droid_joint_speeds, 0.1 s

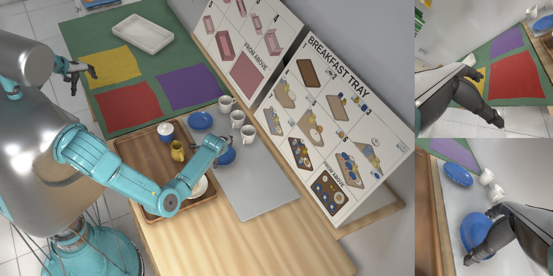R joints 21 30 -9 80 37 -54 -9, 538 -359 34, 3 0 -100, 98 17 3, 96, tips 15 -12 123, 21 106 124, 4 104 125. L joints 16 21 -13 136 13 -105 24, 413 219 201, 0 0 -100, -100 0 0, 96, tips 15 12 123, 21 -106 124, 4 -106 125. Torso joints 362. Base. Camera -337 -915 1392, 52 37 -77, 57 -82 -1

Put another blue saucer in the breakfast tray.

[-0.13, 0.15, 0.10, 0.04, 0.20, 0.04, -0.12, 0.09, 0.000, 0.000, 0.000, 0.000, 0.000, 0.000, 0.000, 0.000, 0.000, 0.00, 0.00, 0.00, 0.00, 0.00, 0.00, 0.00, 0.00, 0.000, 0.000, 0.000, 0.000, 0.000, 0.000, 0.000, 0.000, 0.000, 0.000, 0.000, 0.000, 0.00]
